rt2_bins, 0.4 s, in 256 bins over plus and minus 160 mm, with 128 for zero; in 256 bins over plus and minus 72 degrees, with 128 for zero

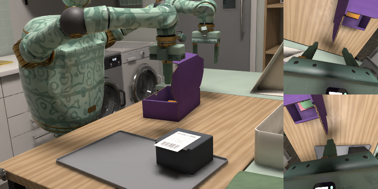R 584 -120 180, -1 2 -100, 100 -2 -1, 0. L 586 267 180, -2 -3 -100, -100 1 2, 80. Base. Camera 1077 -1191 459, -47 84 -26, 88 47 -6

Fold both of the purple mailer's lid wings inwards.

0 128 138 128 128 128 128 255 129 125 129 128 126 128 166 128 128 128
